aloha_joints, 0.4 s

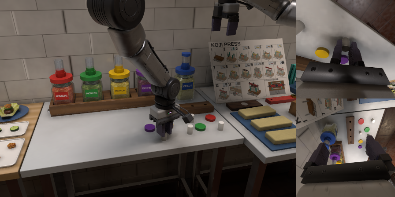R joints -27 -1 -38 137 -19 -115 -53, 160 -61 350, -1 1 -100, -98 17 1, 94. L joints -16 43 -65 88 3 -42 75, 39 287 40, 0 0 -100, -9 100 0, 20. Torso joints 700. Base. Camera -560 677 515, 79 -43 -44, -47 -88 0
[-0.281, 0.759, -1.132, 1.538, 0.047, -0.739, 1.309, 0.21, -0.480, -0.020, -0.666, 2.397, -0.327, -2.000, -0.933, 1.00, 0.700, 0.000, 0.000, 0.000]

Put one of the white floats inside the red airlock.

[-0.303, 0.869, -1.108, 1.740, 0.081, -0.836, 1.310, 0.18, -0.479, -0.021, -0.667, 2.396, -0.327, -1.999, -0.933, 1.00, 0.700, 0.000, 0.000, 0.000]
